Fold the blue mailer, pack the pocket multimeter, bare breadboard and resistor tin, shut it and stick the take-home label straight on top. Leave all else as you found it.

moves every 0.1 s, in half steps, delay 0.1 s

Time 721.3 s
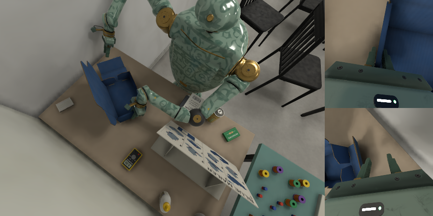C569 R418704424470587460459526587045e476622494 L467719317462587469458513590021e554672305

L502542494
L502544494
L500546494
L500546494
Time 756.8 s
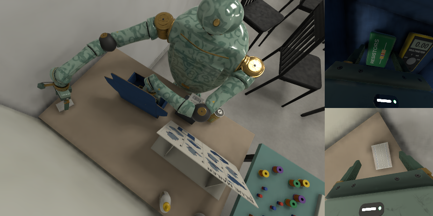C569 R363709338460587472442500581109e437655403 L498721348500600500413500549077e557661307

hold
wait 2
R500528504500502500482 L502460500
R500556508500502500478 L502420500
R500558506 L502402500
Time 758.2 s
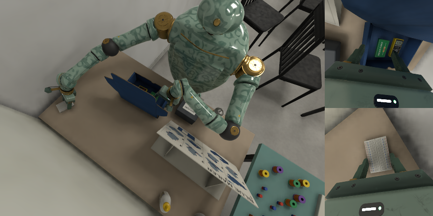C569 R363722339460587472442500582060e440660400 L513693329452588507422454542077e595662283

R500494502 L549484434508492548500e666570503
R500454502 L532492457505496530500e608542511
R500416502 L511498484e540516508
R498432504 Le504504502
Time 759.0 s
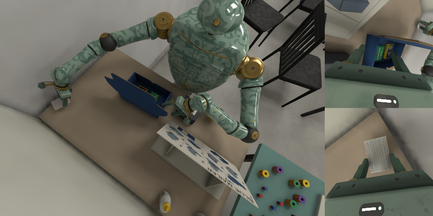C569 R363710339461588472443500582060e437655404 L520691320433574508433436538077e617671284

R519436527
R538442556500496500500
R557468577500492500500
R566484589500490498500
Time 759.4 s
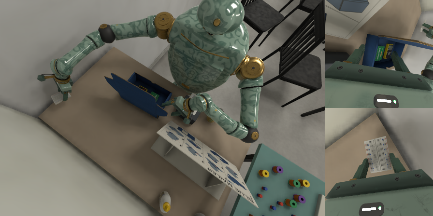C569 R369700346460587472441499581060e435652416 L520691320433574508433436538077e617671284

R568486591500490498500
R568486591500492498500
R564488587500492498500
R542492556
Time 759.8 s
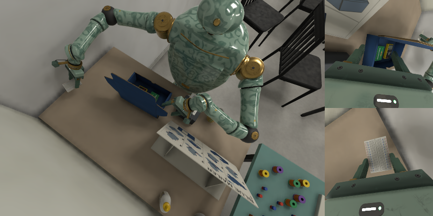C569 R384697367462587469436500577060e439645448 L520691320433574508433436538077e617671284

hold
hold
hold
B499500500
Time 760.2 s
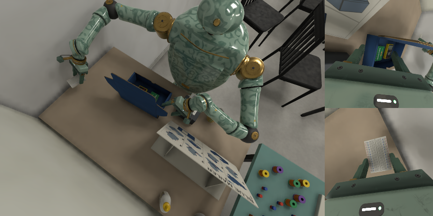C569 R386697370463587469435500576060e440644451 L520691320433574508433436538077e617671284

B491499505
B477498515
B462497525
B451496532
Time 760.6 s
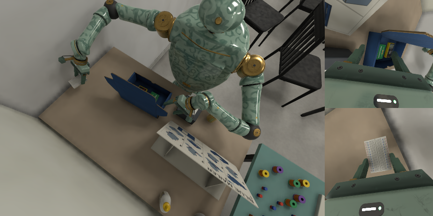C569 R389697369464588468433500574060e441644452 L525691324433574507432436536077e621671289

B446496535
B446495535
L500500500 B451496531
B461497525
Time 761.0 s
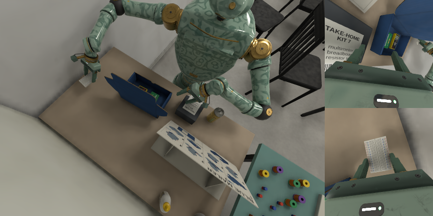C569 R406696372468587464425500566060e448643460 L545691342433574499429436528077e647671320

B476498516
hold
hold
hold
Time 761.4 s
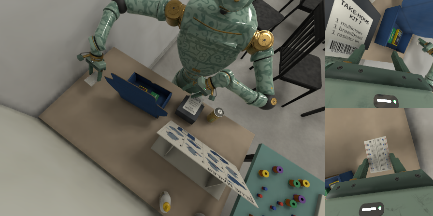C569 R409697373469587463423500564060e450643462 L550691346433574497428436526077e652671327

hold
hold
hold
hold
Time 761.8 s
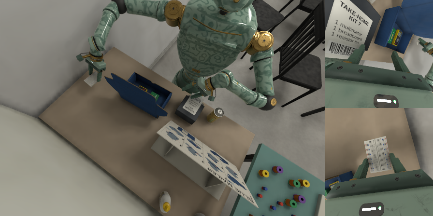C569 R409696373469587463423500564060e450643462 L550691346433574497428436526077e652671327

R542498510500494500500
R585494520500490500500
R603492527500488500500
R603494525500486498500
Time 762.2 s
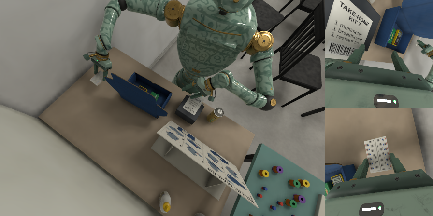C569 R423696376470587461420499560060e451640469 L550691347433574497428436526077e652671327

R603498521500486498500
R601498516500488498500
R600496504500490498500
R599496488500492498500
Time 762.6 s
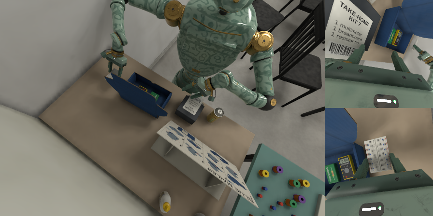C569 R444695379474587458415500553060e453637474 L550691346433574497428436526077e652671327

R595498470
R590500456500498500500
R590500448
R590498446
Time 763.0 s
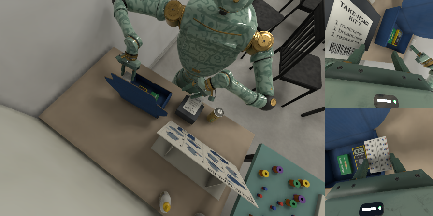C569 R463695371475587458414500551060e449645461 L550691346433574497428436526077e652671327

R588498446e491544393
R588500448
R588498448
R588500448
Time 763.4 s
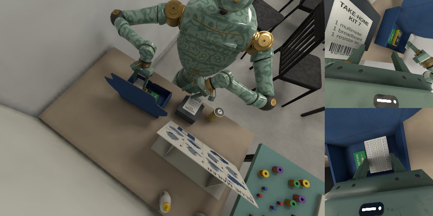C569 R482695360475587458414500551060e449654437 L550691346433574497428436526077e652671327

R584502450
R578512455
R555540470
R529568485
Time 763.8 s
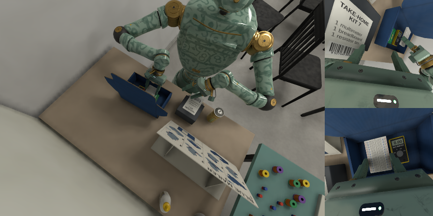C569 R498699350475587458414500551060e455660417 L550691346433574497428436526077e652671327

R510580496
R500574500
R500550502
R500528502
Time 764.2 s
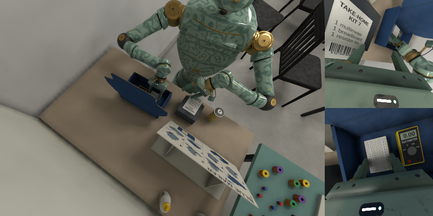C569 R499714349475587458414500551060e457668419 L550691346433574497428436526077e652671327

R500510502
R498506502500500500518
hold
hold
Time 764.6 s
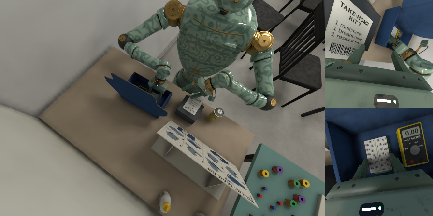C569 R499716349475587458414500551078e458669419 L550691346433574497428436526077e652671327

hold
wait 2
R500454502510500494500 L491494488492514504496
R498414502519498489500 L481488473482528507493
R488406507521494487500 L479486467478534509500
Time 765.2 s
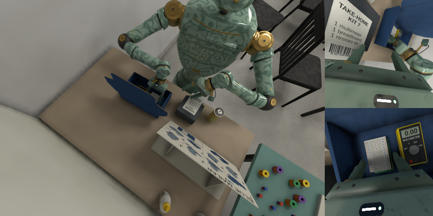C569 R499709350478590462414500551078e456664417 L548690345432573499431436534070e652671327

R469424519517490489500 L479488469480534507497
R440452535513482489500 L477486469480534507500
R418476546511476488500 L477486469478534509497
R406488552509472488500 L477488469478534509500
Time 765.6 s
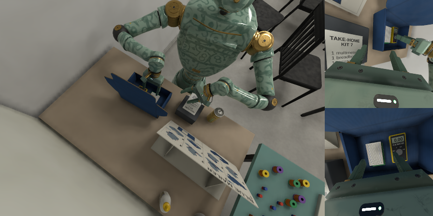C569 R492697353487595470410502544078e452656423 L545688338429570505444439556067e652670327

R406488552507472488500 L477488469478534509497
R406488552507472488500 L479486467478534509500
R408490552506472490500 L479488467478532507496
R408490550506470490500 L477488469480534507500
